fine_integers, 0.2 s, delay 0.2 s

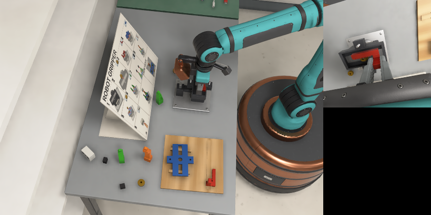R 597 -35 959, 0 0 -100, 44 90 0, 15. Camera 1012 660 2082, -18 -49 -85, -95 32 2
59655,-3539,95926,7114,30587,-75,1531

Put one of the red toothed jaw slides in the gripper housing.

59619,-3448,95713,7112,30579,-11,23
